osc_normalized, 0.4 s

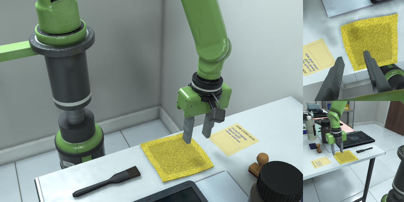R 353 212 40, 0 -7 -100, 0 -100 7, 42. Camera 822 -128 572, -72 34 -60, 42 91 1

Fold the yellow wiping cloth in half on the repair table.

[-0.002, 0.004, -0.147, 0.168, 0.007, -0.012, 0.18]
